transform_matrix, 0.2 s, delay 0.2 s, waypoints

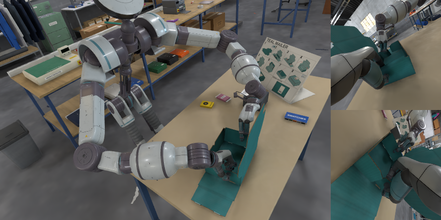R 777 -139 845, 46 7 -88, -14 99 0, 0, tips 25 47 133, 28 66 135, 9 56 79. L 715 95 853, 12 -36 -92, -26 89 -38, 0, tips 22 -49 147, 23 -83 154, 9 -56 79. Base. Camera 1049 -662 1673, -61 52 -60, 73 67 -17
right matrix: -0.875 -0.141 0.462 0.777 -0.124 0.990 0.068 -0.139 -0.467 0.002 -0.884 0.845; gripper: 0.000; thumb: 0.025 0.047 0.133; index: 0.028 0.066 0.135; middle: 0.009 0.056 0.079
left matrix: -0.957 -0.261 0.123 0.715 -0.288 0.886 -0.363 0.095 -0.014 -0.383 -0.924 0.853; gripper: 0.000; thumb: 0.022 -0.049 0.147; index: 0.023 -0.083 0.154; middle: 0.009 -0.056 0.079
base: 0.000 0.000 0.000

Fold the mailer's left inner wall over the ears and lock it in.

right matrix: -0.875 -0.148 0.461 0.778 -0.129 0.989 0.073 -0.138 -0.467 0.004 -0.884 0.843; thumb: 0.026 0.064 0.123; index: 0.031 0.050 0.125; middle: 0.009 0.055 0.079
left matrix: -0.957 -0.262 0.123 0.717 -0.289 0.887 -0.361 0.092 -0.015 -0.381 -0.925 0.846; thumb: 0.024 -0.062 0.144; index: 0.027 -0.057 0.145
base: 0.000 0.000 -0.001
